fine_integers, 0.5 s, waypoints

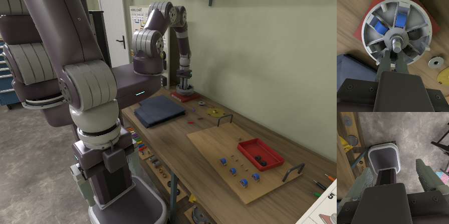R 375 -170 236, 0 0 -100, 0 -100 0, 94. L -100 612 92, 0 0 -100, 94 34 0, 14. Base. Camera 627 -252 555, -61 60 -51, 70 72 1
37533,-16989,23609,31403,1,-13,9400,-9989,61225,9192,18031,25679,-34,1373,0,0,0

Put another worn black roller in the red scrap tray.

37531,-17016,23608,31415,2,-15,9400,-7081,60436,14875,20501,23758,-107,0,-3,9,0
